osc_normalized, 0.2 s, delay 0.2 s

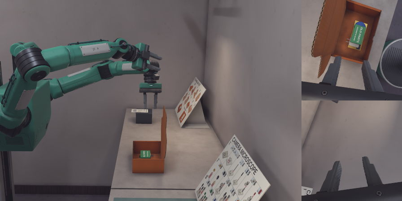R 715 -139 521, 83 44 -35, 14 45 88, 40. L 690 30 270, 0 -33 -94, -99 -11 3, 40. Base. Camera 637 -1675 757, 3 97 -26, 100 -3 2

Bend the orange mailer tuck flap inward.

[0.097, 0.028, -0.167, 0.079, 0.420, -0.133, 0.27, 0.150, 0.209, -0.141, -0.144, -0.017, -0.062, 0.28, 0.000, 0.000, 0.000]
